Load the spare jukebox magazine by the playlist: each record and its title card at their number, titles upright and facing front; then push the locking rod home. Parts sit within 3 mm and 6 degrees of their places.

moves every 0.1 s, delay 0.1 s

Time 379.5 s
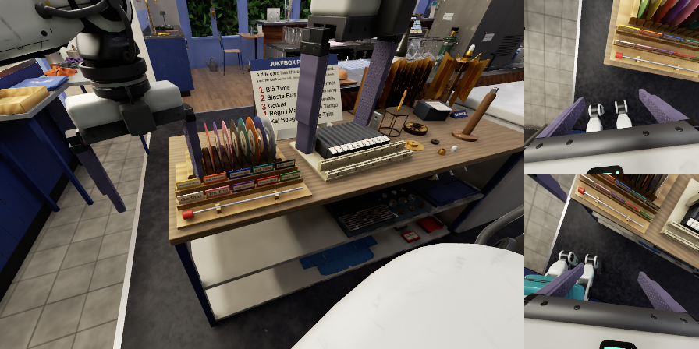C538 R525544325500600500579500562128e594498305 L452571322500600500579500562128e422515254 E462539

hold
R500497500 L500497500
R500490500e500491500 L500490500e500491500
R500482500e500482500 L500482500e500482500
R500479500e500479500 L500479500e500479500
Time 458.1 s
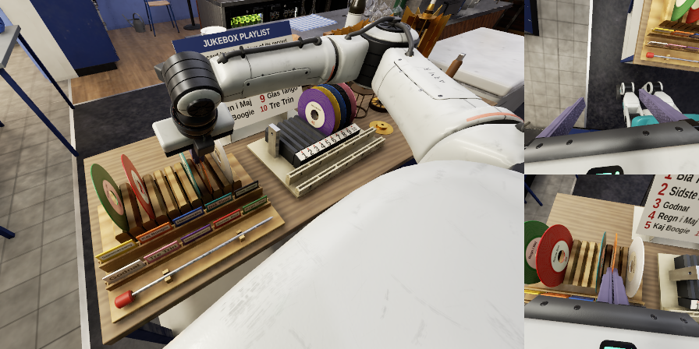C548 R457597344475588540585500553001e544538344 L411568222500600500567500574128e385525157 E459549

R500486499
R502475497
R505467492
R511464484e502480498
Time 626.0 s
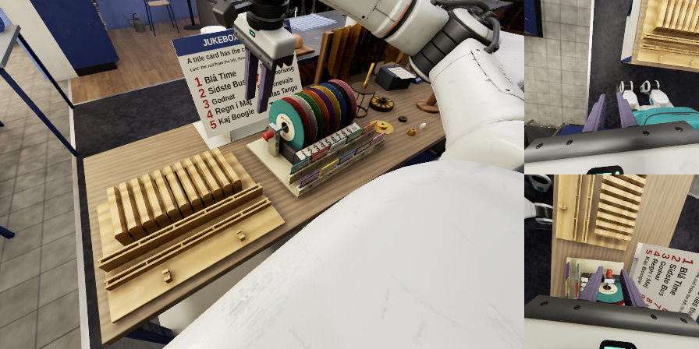C548 R492573367489598517443479580040e569534340 L411552222500600500567500574026e385519161 E459549

hold
hold
hold
hold
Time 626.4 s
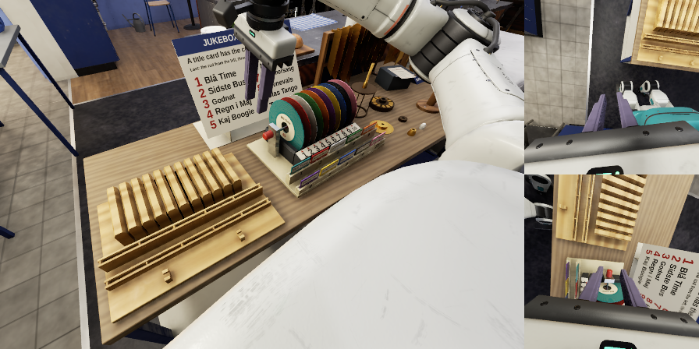C548 R492573367489598517443479580040e569534340 L411552222500600500567500574026e385519161 E459549

hold
hold
hold
hold
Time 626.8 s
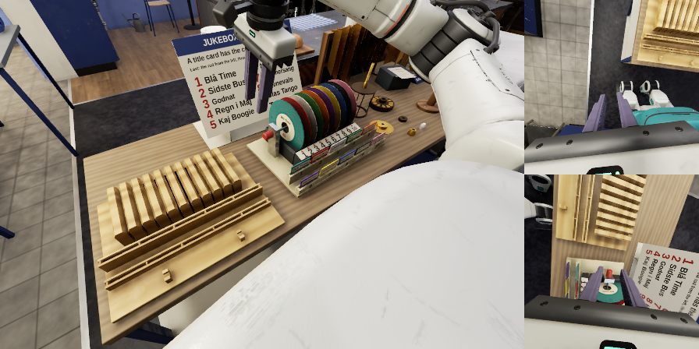C548 R492573367489598517443479580040e569534340 L411552222500600500567500574026e385519161 E459549

done
